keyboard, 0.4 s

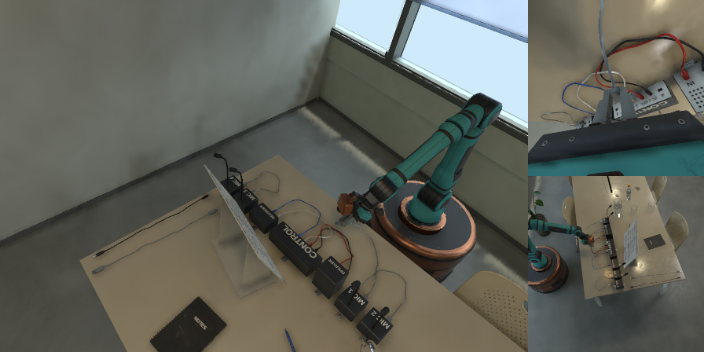R 404 1082 832, -50 87 -6, 14 1 -99, 15. Base. Camera 1929, 5 71 71, 100 -7 0

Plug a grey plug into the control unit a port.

> a23 f13 s54 q23 x15
